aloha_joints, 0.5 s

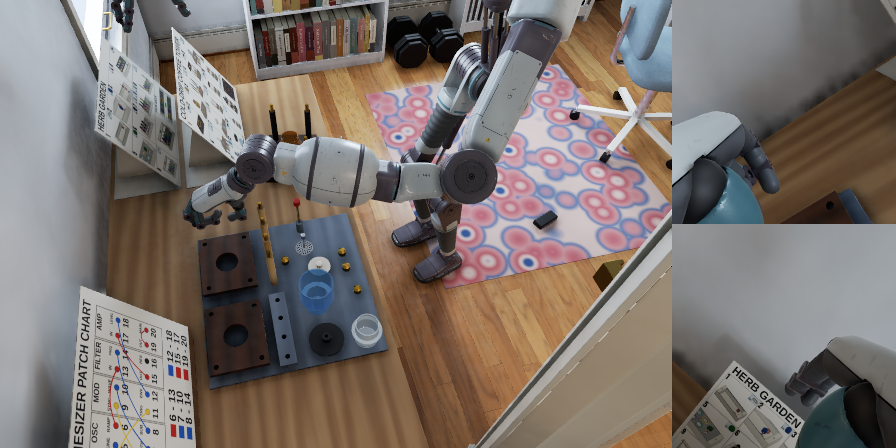R joints 93 45 -71 92 -121 78 -135, 817 -219 463, 0 -1 -100, 100 0 0, 119, tips 21 -14 152, 30 130 154, 6 130 155. L joints 55 32 -46 80 36 -61 23, 841 195 147, 3 -1 -100, -98 18 -3, 29, tips 24 -24 133, 25 -93 135, 9 -54 92. Torso joints 557. Base. Camera 881 1011 1162, -24 -55 -80, -91 41 -1
[0.962, 0.553, -0.800, 1.396, 0.635, -1.066, 0.405, 0.25, 0.024, -0.024, 0.133, 0.025, -0.093, 0.135, 0.009, -0.054, 0.092, 1.620, 0.777, -1.238, 1.605, -2.111, 1.365, -2.351, 1.00, 0.021, -0.014, 0.152, 0.030, 0.130, 0.154, 0.006, 0.130, 0.155, 0.557, 0.000, 0.000, 0.000]

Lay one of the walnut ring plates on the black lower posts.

[1.007, 0.464, -0.827, 1.061, 0.701, -0.857, 0.238, 0.24, 0.024, -0.024, 0.133, 0.025, -0.093, 0.135, 0.009, -0.055, 0.092, 1.619, 0.777, -1.238, 1.606, -2.110, 1.365, -2.350, 1.00, 0.021, -0.014, 0.152, 0.030, 0.130, 0.154, 0.006, 0.130, 0.155, 0.557, 0.000, 0.000, 0.000]
